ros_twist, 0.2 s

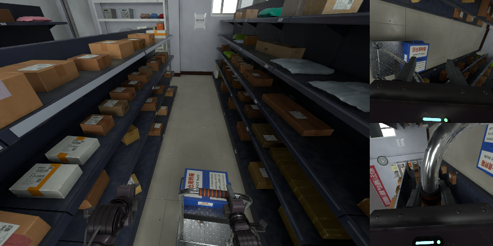R 514 -195 796, 98 0 -19, -19 2 -98, 32. L 453 191 873, 71 0 -70, 70 0 71, 60. Base. Head 0 34. Camera 142 0 1424, 82 0 -57, 0 -100 0

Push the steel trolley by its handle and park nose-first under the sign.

right_twist: {linear: {x: 0.000, y: 0.000, z: 0.000}, angular: {x: 0.00, y: 0.00, z: 0.00}}
right_gripper: {position: 0.000}
left_twist: {linear: {x: 0.001, y: 0.002, z: -0.001}, angular: {x: 0.00, y: 0.00, z: 0.00}}
left_gripper: {position: 0.060}
cmd_vel: {linear: {x: 0.192, y: 0.017}, angular: {z: 0.01}}
head: {pan: 0.00, tilt: 0.00}
